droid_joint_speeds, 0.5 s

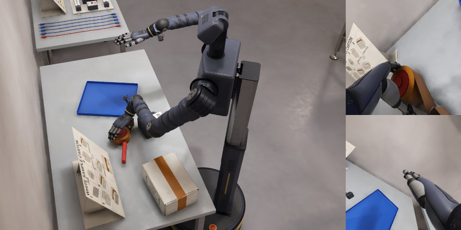R joints 45 78 -47 122 58 -35 28, 539 -273 387, 37 17 -91, 83 38 41, 30, tips 56 104 74, 26 144 97, 4 153 102, -18 145 98, -39 123 85. L joints 38 -3 -69 57 -5 -97 102, 524 53 37, -6 19 -98, -68 -73 -10, 96, tips 15 26 115, 21 -115 120, 4 -115 121, -12 -116 117, -28 -110 98. Torso joints 837. Base. Camera -59 1381 1648, 15 -69 -71, -97 -23 2

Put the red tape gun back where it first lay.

[0.00, 0.00, 0.00, 0.00, 0.00, 0.00, 0.00, 0.70, 0.000, 0.000, 0.000, 0.000, 0.000, 0.000, 0.000, 0.000, 0.000, 0.000, 0.000, 0.000, 0.000, 0.000, 0.000, 0.00, 0.00, 0.00, 0.00, 0.00, 0.00, 0.00, 0.00, 0.000, -0.003, -0.001, 0.000, 0.010, 0.003, 0.000, 0.013, 0.004, 0.000, 0.019, 0.002, 0.000, 0.010, 0.006, 0.000, 0.000, 0.000, 0.000]
